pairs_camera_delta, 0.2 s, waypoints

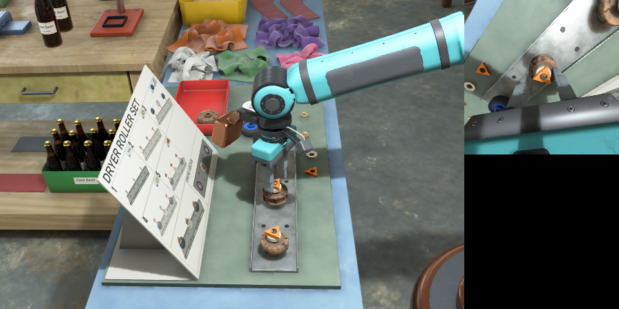R 96 56 1239, 6 80 60, -57 52 -63, 43. Camera 882, -7 -80 -60

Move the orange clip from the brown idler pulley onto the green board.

position x=+0 y=-1 z=+0 grip=-40
